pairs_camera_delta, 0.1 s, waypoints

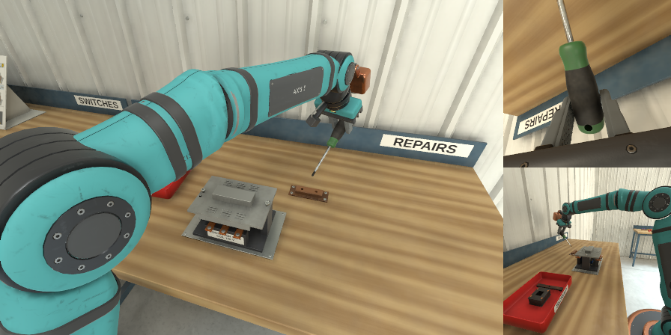R 264 -119 770, 39 43 82, -74 -39 55, 32. Base. Camera 515, -2 -81 -59

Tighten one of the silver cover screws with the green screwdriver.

position x=-41 y=-10 z=+2 rotation rx=+7.6 ry=-11.3 rz=-14.0 grip=-32 | base forward=+0 left=-1 turn_left=+0.0
